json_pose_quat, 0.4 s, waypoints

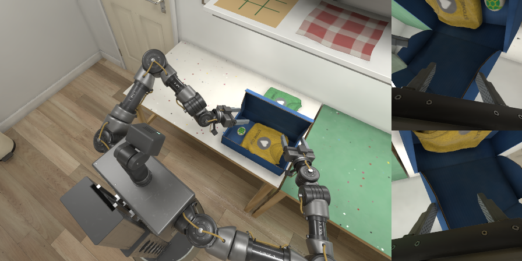R 631 -313 182, 75 60 -28, -60 80 10, 80. L 582 -68 186, 79 -52 -32, 47 85 -24, 80. Base. Camera -6 -312 1060, 37 35 -86, 67 -74 -1
{"right": {"position": [0.631, -0.313, 0.182], "rotation": [0.555, -0.224, 0.768, 0.228], "gripper": 0.080}, "left": {"position": [0.582, -0.068, 0.186], "rotation": [0.532, 0.133, 0.802, -0.237], "gripper": 0.080}, "base": [0.000, 0.000, 0.000]}

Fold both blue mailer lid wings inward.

{"right": {"position": [0.620, -0.317, 0.173], "rotation": [0.555, -0.237, 0.749, 0.274]}, "left": {"position": [0.571, -0.064, 0.178], "rotation": [0.520, 0.160, 0.783, -0.300]}, "base": [0.000, 0.000, 0.001]}
